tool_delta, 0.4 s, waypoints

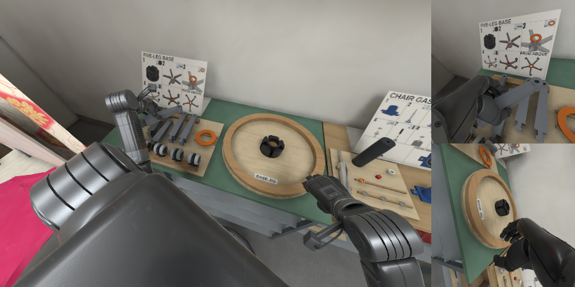R 311 483 152, 40 91 12, -28 0 96, 42, tips 15 18 124, 21 75 125, 4 75 125, -12 76 122, -27 78 110. L -261 483 529, 35 93 14, 40 -1 -92, 25, tips 16 -26 124, 23 -67 125, 4 -65 125, -12 -64 122, -27 -62 109. Base. Head 39 52. Camera 651, 0 80 60, 100 0 0

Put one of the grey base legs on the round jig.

R500500500500500500499t500500500m500500500r500500500l500500500 L566574530480502549485t501458480i498524490m500513495r500506498l501502500 B500500500
